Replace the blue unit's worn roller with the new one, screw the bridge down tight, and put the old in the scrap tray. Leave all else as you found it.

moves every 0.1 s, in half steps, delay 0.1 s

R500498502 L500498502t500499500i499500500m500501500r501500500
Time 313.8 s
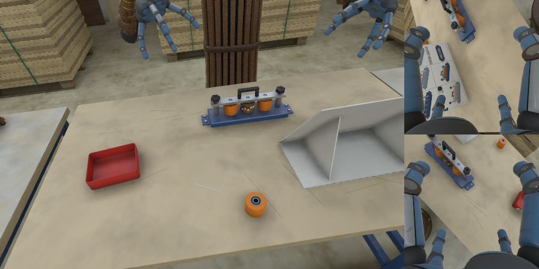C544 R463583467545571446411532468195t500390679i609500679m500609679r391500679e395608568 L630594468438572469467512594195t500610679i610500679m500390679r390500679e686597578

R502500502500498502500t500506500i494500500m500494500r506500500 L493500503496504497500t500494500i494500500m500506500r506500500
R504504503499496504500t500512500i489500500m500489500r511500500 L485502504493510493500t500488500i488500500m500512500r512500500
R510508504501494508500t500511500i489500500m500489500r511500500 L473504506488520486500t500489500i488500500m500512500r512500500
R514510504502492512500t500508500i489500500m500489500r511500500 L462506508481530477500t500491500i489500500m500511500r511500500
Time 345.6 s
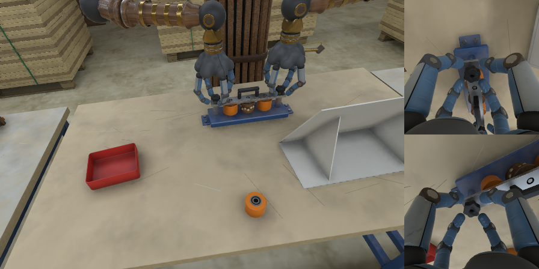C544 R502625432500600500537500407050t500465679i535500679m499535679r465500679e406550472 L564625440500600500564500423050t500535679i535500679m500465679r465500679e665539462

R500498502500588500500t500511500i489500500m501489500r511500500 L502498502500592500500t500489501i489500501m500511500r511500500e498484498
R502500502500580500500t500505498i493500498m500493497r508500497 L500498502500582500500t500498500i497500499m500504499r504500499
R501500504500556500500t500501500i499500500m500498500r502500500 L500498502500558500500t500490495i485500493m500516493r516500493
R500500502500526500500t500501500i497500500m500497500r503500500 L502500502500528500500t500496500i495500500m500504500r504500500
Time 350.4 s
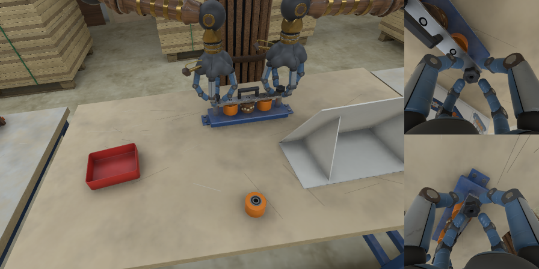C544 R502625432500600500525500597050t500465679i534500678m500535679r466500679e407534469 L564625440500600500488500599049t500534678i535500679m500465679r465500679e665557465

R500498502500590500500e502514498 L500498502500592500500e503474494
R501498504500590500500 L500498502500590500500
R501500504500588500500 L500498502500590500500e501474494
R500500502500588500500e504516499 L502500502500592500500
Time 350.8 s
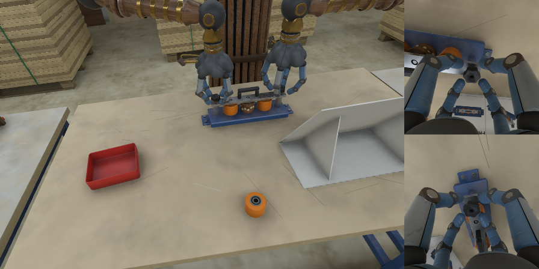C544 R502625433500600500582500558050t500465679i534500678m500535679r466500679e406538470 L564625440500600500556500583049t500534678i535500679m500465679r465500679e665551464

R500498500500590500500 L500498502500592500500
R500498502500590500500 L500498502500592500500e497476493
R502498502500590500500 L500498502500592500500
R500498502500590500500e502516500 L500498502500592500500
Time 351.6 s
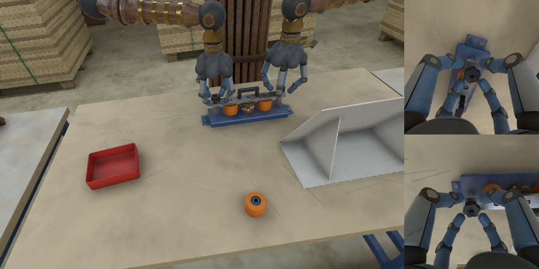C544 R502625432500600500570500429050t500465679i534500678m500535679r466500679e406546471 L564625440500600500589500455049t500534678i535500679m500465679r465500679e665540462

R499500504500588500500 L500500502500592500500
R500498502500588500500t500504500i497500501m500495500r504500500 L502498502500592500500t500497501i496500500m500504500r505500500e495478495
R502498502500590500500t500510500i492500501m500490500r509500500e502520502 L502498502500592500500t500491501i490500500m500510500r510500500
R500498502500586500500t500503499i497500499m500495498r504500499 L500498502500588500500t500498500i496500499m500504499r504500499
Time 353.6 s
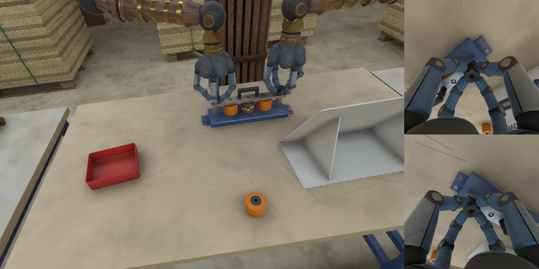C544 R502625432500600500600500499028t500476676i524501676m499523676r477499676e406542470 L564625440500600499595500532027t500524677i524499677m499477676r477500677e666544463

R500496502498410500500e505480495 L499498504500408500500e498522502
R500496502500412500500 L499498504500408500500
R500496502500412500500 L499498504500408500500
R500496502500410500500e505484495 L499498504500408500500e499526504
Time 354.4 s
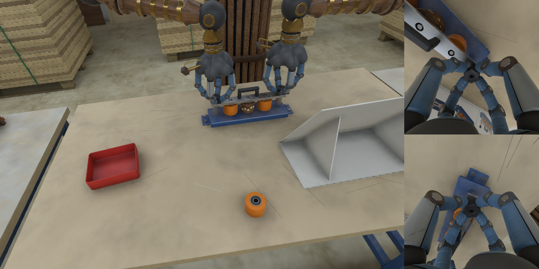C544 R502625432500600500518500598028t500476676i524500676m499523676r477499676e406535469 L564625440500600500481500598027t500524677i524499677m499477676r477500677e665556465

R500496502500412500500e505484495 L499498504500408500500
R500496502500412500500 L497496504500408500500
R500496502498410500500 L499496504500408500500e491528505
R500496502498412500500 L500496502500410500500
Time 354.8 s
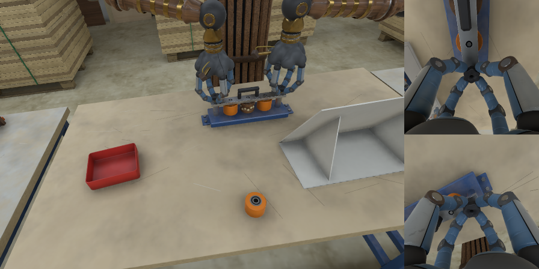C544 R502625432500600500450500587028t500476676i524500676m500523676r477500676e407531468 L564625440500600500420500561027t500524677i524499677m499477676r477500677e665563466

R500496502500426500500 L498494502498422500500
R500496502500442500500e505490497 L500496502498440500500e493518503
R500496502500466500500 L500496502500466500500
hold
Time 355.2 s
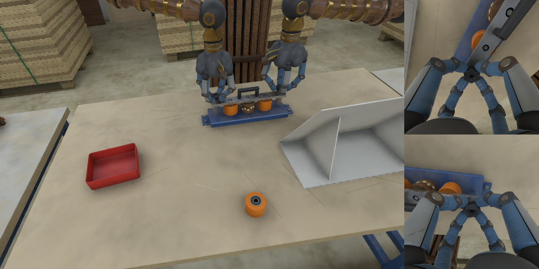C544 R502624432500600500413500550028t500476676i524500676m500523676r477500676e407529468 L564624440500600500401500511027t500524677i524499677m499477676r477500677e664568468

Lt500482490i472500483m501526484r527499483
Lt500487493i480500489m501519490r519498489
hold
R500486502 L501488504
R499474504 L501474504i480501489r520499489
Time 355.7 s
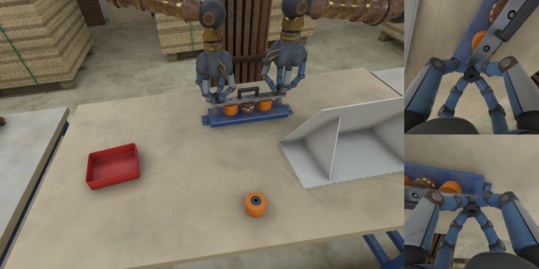C544 R502624432500600500413500549028t500476676i524500676m500523676r477500676e407528468 L564624440500600500400500510028t500524677i524499677m499477677r477500677e663568468

R499468516i471497482r529504481 L498468514500504500500
R497468530 L495468530500508500500
R494482552 L494482552500508500500
R493502572e481496517 L493502572500508500500e501508504
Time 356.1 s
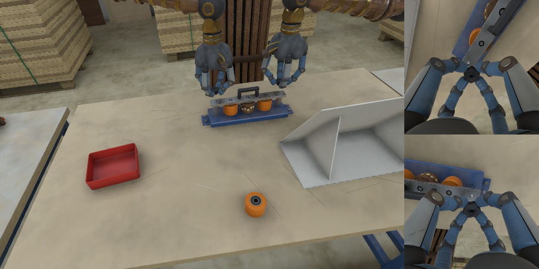C544 R502618435500600500413500549028t500476676i524500676m500523676r477500676e406525470 L564618443500600500401500513028t500524677i524499677m500477677r477500677e663566467

R490520586e481506517 L490520586500510500500e501518508
R490532591e479518517 L490532591500514500500i478500488m501521488r521499488e496526510
R491552580 L489552579500514500500e496534514
R493572560 L493572560502514500500e499540520
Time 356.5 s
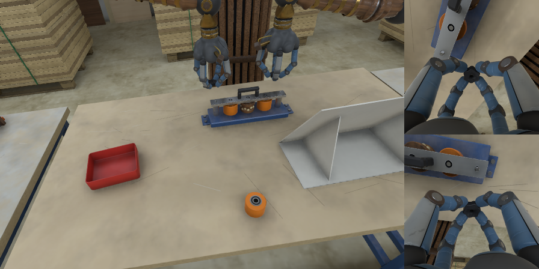C544 R500622453500600499413500549028t500476676i524500676m500523676r477500676e401526474 L562622461500600499402500521028t500524677i524499677m500477677r477500677e664570469

R496582538 L496582536502512500500t500485492i477501486m501523487r523499487e500540522
R499580520 L499582520502510500500t500483490i474501484m501526484r526499484e503534521
R500566510 L502566511500508500500t500481489i471501482m501528482r528499482
R501548504t500516491i475498485m501474484r525503485 L501546506500506500500t500484491i475500485m501525485r525499485
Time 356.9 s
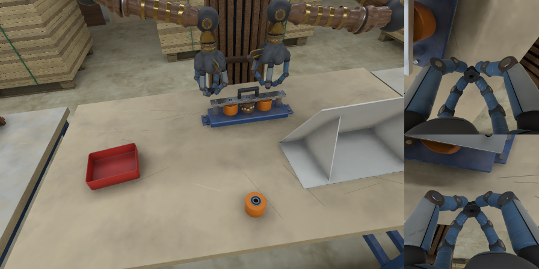C544 R499639462500600500413500549028t500476676i524500676m500523676r477500676e400538475 L561639470500600500405500530028t500524677i524499677m500477677r477500677e664578473

R501532504t500507497i489499495m501488495r511502495 L499532504t500493497i489500495m501511495r511500495
R499524504t500499500i500500501m500500501r499500500 L500526502t500501500i501500500m500499500r499500500
R500514502t500499500i501500500m500501500 L502514502t500501500i501500500m500499500r499500500
Rt500498499i501500499m500501499r499500499 L502504502t500502500i501500500m500498500r498500500
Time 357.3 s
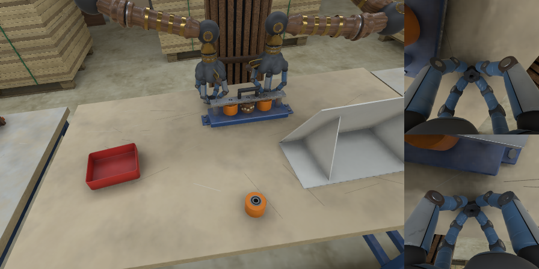C544 R498648463500600500413500549030t500475677i526500677m500525677r476500677e401544475 L561648470501600500405500532029t500525678i525499677m500476677r476500677e664582475

Rt500498499i502500499m500502499r499500499 Lt500502500i502500500m500498500r498500500
Rt500496500i504500500m500505500r495500500 Lt500504500i504500500m500495500r495500500
Rt500493501i507500501m500509501r491501501 Lt500509501i509500501m500492501r492500501
Rt500494502i507500502m500508502r492500502 Lt500511501m500492501r492500501
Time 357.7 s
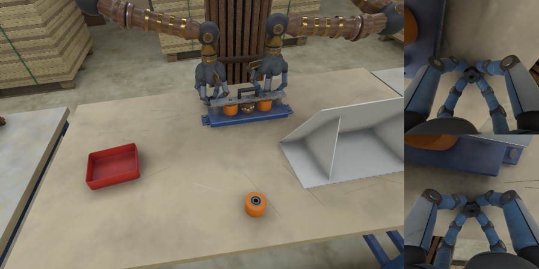C544 R498649463500600500413500549036t500472676i528500677m500527677r473500676e401544475 L561649470500600500405500532034t500527677i528499677m500473677r473500677e664582476

Rt500496502r494500502 Lt500511502i509501502m500494502
Rt500498501 L500498502t500508502i507501502r497500501
R502486502i502500501m500502501 L500488502r498500501
R502470500t500497501i503500501m500503501r498500501 L500474502500502500500i501500500m501500500e500484490
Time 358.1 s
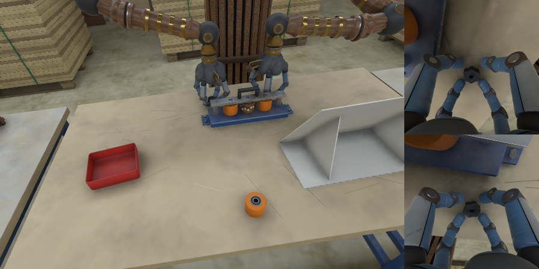C544 R499649463500600500413500549049t500466678i534500678m500534678r465500678e401544475 L561649471500600500405500532053t500538678i536500678m500466678r466500678e664582476

R498452500498514500500t500492500i508500500m500508500r492500500 L500456502500512500500t500503500i503500500m500496500r496500500e501470482
R496438501494534499500t500487500i513500500m500513500r487500500 L500442502500526500500t500510500i511500500m500486501r486500501e500458476
R488438496492550501500t500489500 L500432502500550500500t500516499i519500500m500478500r479500500e499442467
R481448491490562498500 L500428500500572500500t500514500i518500500m500480500r481500500e500428464
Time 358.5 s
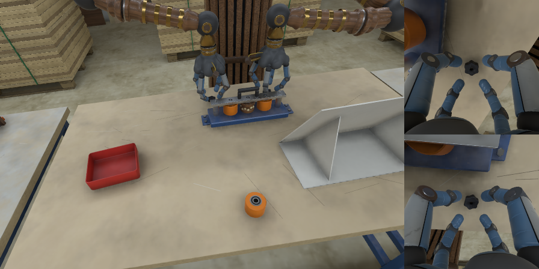C544 R498639462500600498420502559064t500458679i541500679m500541679r459500679e399539477 L561640470500600500409500542064t500544679i541500679m500461679r461500679e664576472

R469460481488570496500i503500500 L497432495500580500500e495424465
R458468473488572496500 L493438493500580500500t500503500i505500500e491426468
R447472465487576494500 L488446488500576500500r498500500
R440476460485582492500 L485456481502572498500
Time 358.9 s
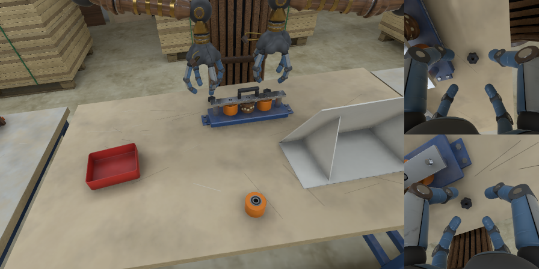C544 R491629458500599490460509591077t500451679i548500679m500548679r452500679e392539485 L560625469500600499448500585097t500558679i558500679m500442679r442500679e663560465

R436476457485582490500 L481464477502572498500
R434476457484580487500 L476470472500572500500
R441478462484574485500 L471476463500574500500e472464475
R450482468488564488500 L464482456500580500500e466462472
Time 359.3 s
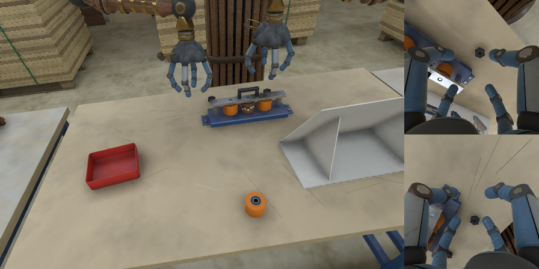C544 R477624447498598479523521595077t500451679i548500679m500548679r452500679e382544500 L555616464500600500503500600098t500559679i559500679m500441679r442500679e659550459

R462486474489548490500 L460488449500582500500
R477490482493532493500 L456490444500582502500
R489494492496516497500 L455490442500582502500e455484477
R498496500498504500500 L456492444498582502500e455478477
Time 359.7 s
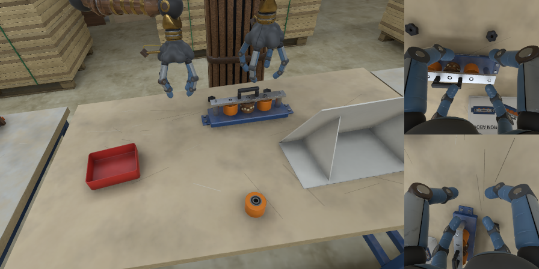C544 R467621441498596473560523577077t500451679i548500679m500548679r452500679e378549510 L546613452500600501562499579098t500559679i559500679m500441679r442500679e650544453

L461494451498576502500
L466496458498566502500
L473506465498552502500
L480522475498538500500t500498500i498500500m500502500r502500500
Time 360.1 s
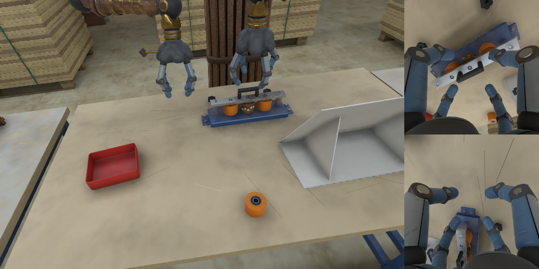C544 R467620441498596472561523576077t500451679i548500679m500548679r452500679e378550510 L536612440500600501595500531098t500559679i559500679m500441679r442500679e640540448

L490534486498522500500t500493500i492500500m500508500r507500500e485512496
L498542498498508502500t500488500i487500500m500512500r512500500e494520501
L502542500t500488500i487500500m500513500r512500500e500522502
L502536502t500488500i487500500m500513500r512500500
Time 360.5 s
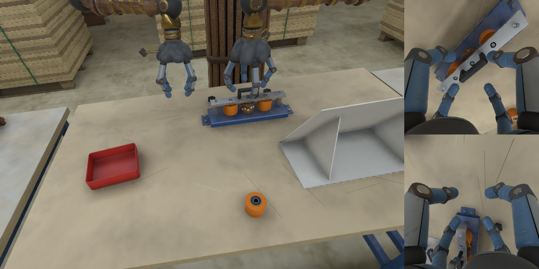C544 R467620441497596472561523576077t500451679i548500679m500548679r452500679e378549510 L533619436501600500599499512085t500552679i552500679m500447679r448500679e636543447

L502520502t500501500i487500500m500513500r512500500
L502506502500500500500t500495498i496500498m500507497r504500498
Lt500484494i485500492m500521491r515500493
Lt500473489i475500485m500532484r526500486
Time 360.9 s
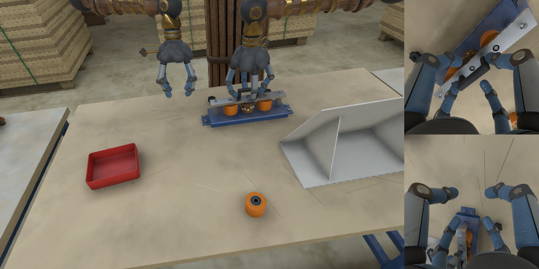C544 R467620441497596472561523576077t500451679i548500679m500548679r452500679e378550510 L533624436500600500599500512076t500550680i538500679m500454680r461500679e636546447

Lt500470487i472500485m500538482r528500485
Lt500469487i481500490m500539481r519500490
Li493500498r507500498
Lt500470488i497500500r503500500
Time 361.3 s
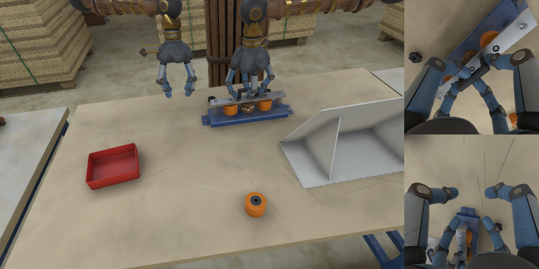C544 R467620441498596472561523576077t500451679i548500679m500548679r452500679e378550510 L533624436500600500599500512073t500547679i514500665m500454679r485500666e636546448

hold
Lr504500498
hold
hold
R504498503
hold
R504498503 Li496500498
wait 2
L502486502
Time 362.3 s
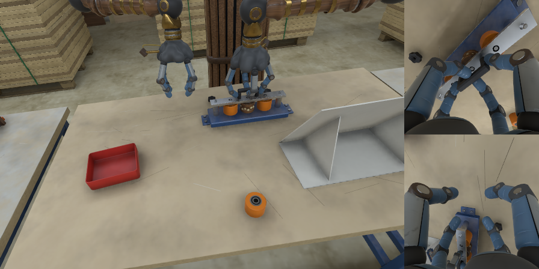C544 R467620441498596472561523576077t500451679i548500679m500548679r452500679e378550510 L533624436500600500599500512073t500547679i514500667m500454679r485500667e636546447

L502474502
L502468502
L504466503
L512456504
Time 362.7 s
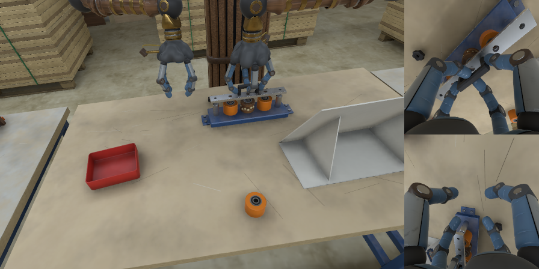C544 R467620441498596472561523576077t500451679i548500679m500548679r452500679e378550510 L533619436500600500599500512073t500547679i514500667m500454679r485500667e636544447

L526454504
L549468508e542478515
L575484512t500471488i495501497r505501497e565486526
L599494514e588498542
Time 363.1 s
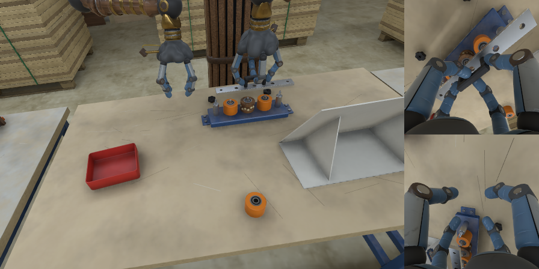C544 R467620441498596472561523576077t500451679i548500679m500548679r452500679e378550510 L541612437500600500599500512073t500547679i514500667m500454679r485500667e642539449

L613498516e599500554
L617500517e599496562
R502500502 L617502517e598502570
L617500517e597498578
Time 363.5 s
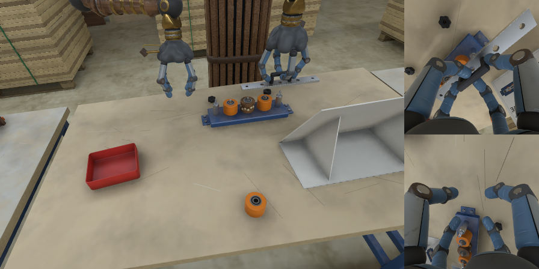C544 R467620441498596472561523576077t500451679i548500679m500548679r452500679e378550510 L566612440500600499599500512073t500547679i514500667m500454679r485500667e665538461

L617502517e590496583
L617500517e583496588
L615500516e577492591
L601500514e562494583
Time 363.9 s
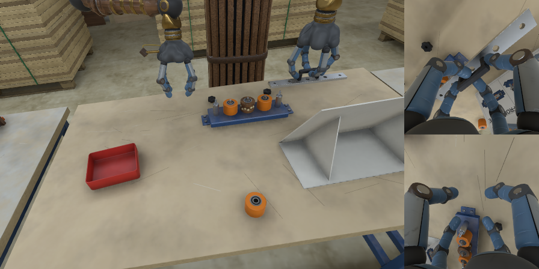C544 R467620441498596472561523576077t500451679i548500679m500548679r452500679e378549510 L592613444499600500599501512073t500547679i514500667m500454679r485500667e686538481

L585498512e544494568
L561498510e531494549
L538498506e518496529
L518496503e505496509
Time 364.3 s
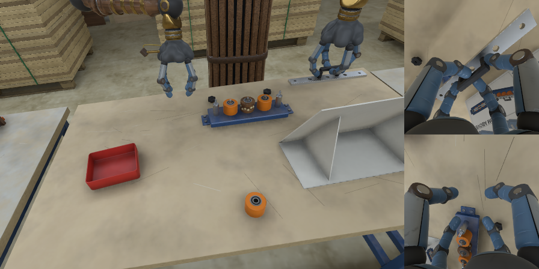C544 R468620441497596472561523576077t500451679i548500679m500548679r452500679e378550510 L609613446499600500599501512073t500547679i514500667m500454679r485500667e698537498

Le498500498
hold
hold
hold
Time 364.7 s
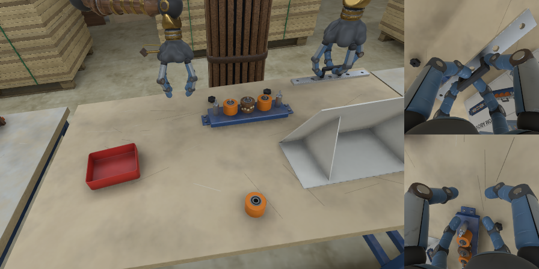C544 R468620441497596472561523576077t500451679i548500679m500548679r452500679e378549510 L610613446500600500599500512073t500547679i514500667m500454679r485500667e699537500

hold
R514498502
R532496501
R555494499
R573492497498500498500
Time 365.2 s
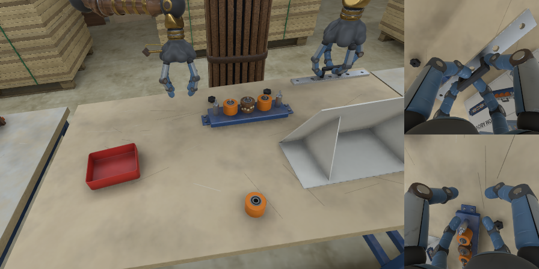C544 R471620441498596472561523576077t500451679i549500679m500548679r452500679e380550507 L610613446500600500599500512073t500547679i514500667m500454679r485500667e699537500

R592492496
R606492497498500498500
R612490496499500496500
R614490496
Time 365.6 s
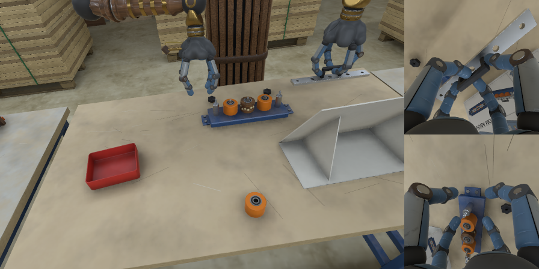C544 R491618439499596472562523575077t500451679i549500679m500548679r452500679e392553488 L610613446500600500599500512073t500547679i514500667m500454679r485500667e699537500

R614490496499498496500 Li494501496m500539482
R612490496
R602494496499500496500
R587500498499500496500
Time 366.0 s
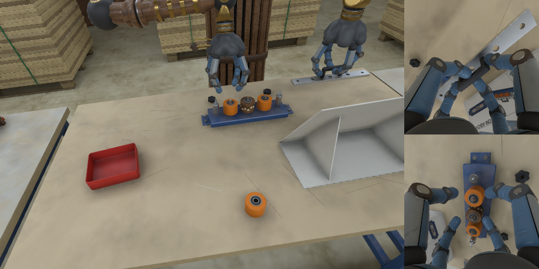C544 R517616438501596471562522576077t500451679i549500679m500548679r452500679e413556468 L610613446500600500599500512073t500547679i514500666m500454679r485500667e699537500

R565516500e554512466
R542532501
R520550499496500497500
R506562501
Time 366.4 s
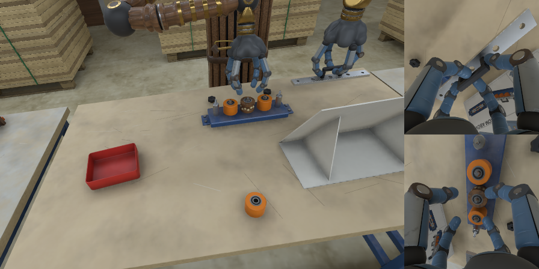C544 R533620437502596471562521575077t500451679i549500679m500548679r452500679e427559459 L611613446500600500599500512073t500547679i514500666m500454679r485500667e699537500

R499562504
R497552504t500503500i497500500m500497500r502500500
R497540504t500508500i492500500m500492500r508500500
R498530502t500512500i488500500m500488500r512500500 Lr506501496
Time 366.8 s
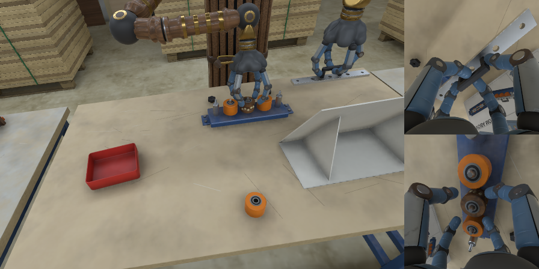C544 R534634437503595470562522575076t500452679i548500679m500548679r452500679e428567461 L610613446500600500599500512073t500547679i514500666m500454679r485500667e699537500

R498516502t500512500i488500500m500488500r512500500
R498504502t500502500i498500500m500498500r501500500
Rt500506497i489500496m500489496r510500496
Rt500516492i476500488m500477488r522500489
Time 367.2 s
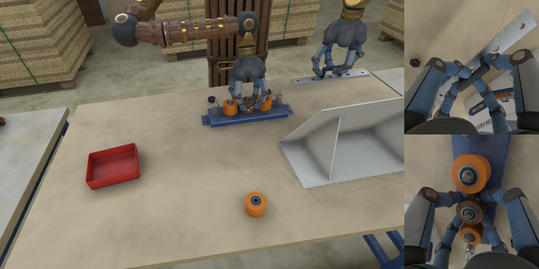C544 R534638437503595470562522575054t500463679i538500679m500537679r463500679e428569462 L611613446500600500599500512073t500547679i514500666m500454679r485500667e699537500

Rt500524487i464500480m500465480r534500481
Rm500467481r531500483
Rt500522489
Rm500468482r529500484
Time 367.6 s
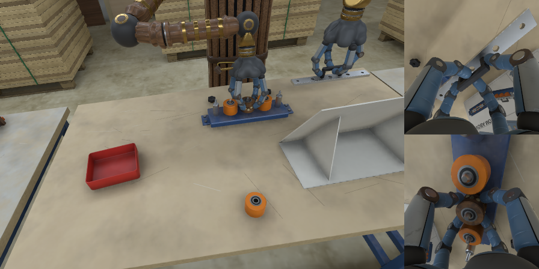C544 R534638436503595470562522575049t500466677i536500678m500534677r467500676e427569462 L610613446500600500599500512073t500547679i514500666m500454679r485500667e699537500

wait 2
R499480504
R499462504
R499446504
R498436502
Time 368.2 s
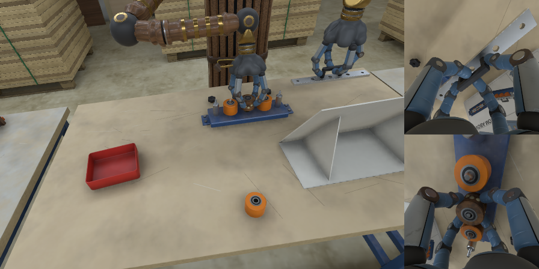C544 R534635437503595470562522575049t500466677i536500678m500534677r467500676e427568462 L610613446500600500599500512073t500547679i514500666m500454679r485500667e699537500

R496428501500498500500e496458487
R490428498
R470442487502498500500
R445462475
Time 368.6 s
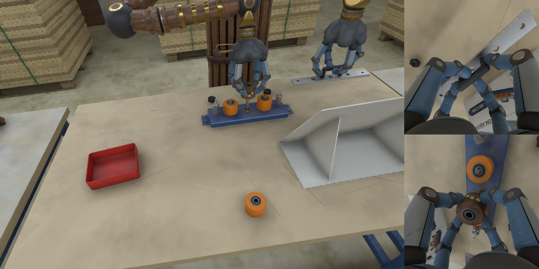C544 R533620436504595470562522576049t500466677i536500678m500534677r467500676e427559459 L611613446500600500599500512073t500547679i514500666m500454679r485500667e699537500

R419484463500496500500
R402500454
R393506449500498500500
R391508446500496500500m502468482e425488563
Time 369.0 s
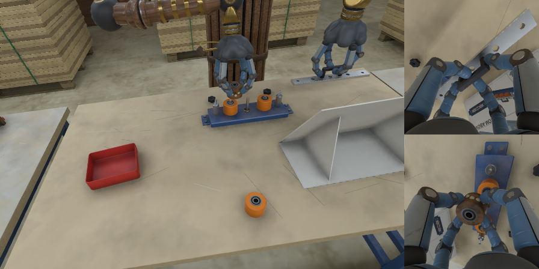C544 R517616428504596471560521577049t500466677i536500678m500534677r467500676e412556468 L610613446500600500599500512073t500547679i514500666m500454679r485500667e699537500

R391508444500496500500
R391508446500498500500
R391508448500498500500
R391508446500496500500
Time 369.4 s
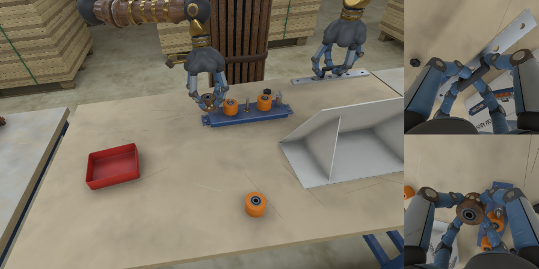C544 R493619415505596472557520579049t500466677i536500678m500534677r467500676e396554483 L610613446500600500599500512073t500547679i514500666m500454679r485500667e699537500

R391508446500496500500e467490541 Lt500472489i493501495m499539482r506502496
R391508446500498502500e475488532
R391508446500498502500e479494529
R393506447500496502500e484498524
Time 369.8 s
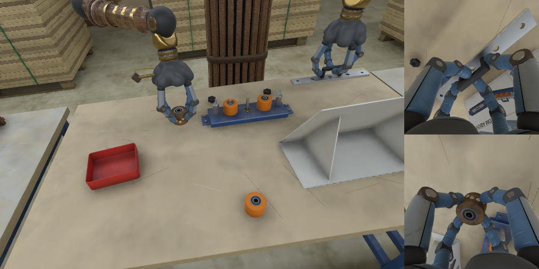C544 R468621403506596473555519581049t500466677i536500678m500534677r467500676e388552493 L610613446500600500599500512073t500547679i514500666m499454679r485501667e699537500

R393506447e489498517
R391508446500498500500e494500509
R393506447500496500500e497498504
R395506449e503498494
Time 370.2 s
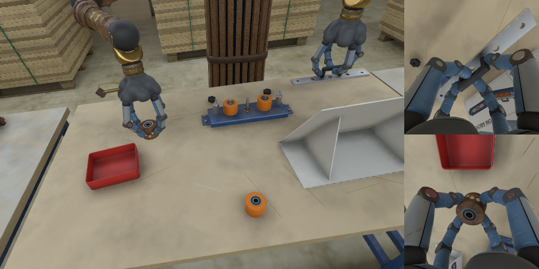C544 R444624390507596474553518583049t500466677i536500678m500534677r467500676e385552498 L610613446500600500599500512073t500547679i514500666m499454679r485501667e699537500

R406504453498498502500e506498491
R421504461498498502500
R444502473i466501481r529498485
R466498482
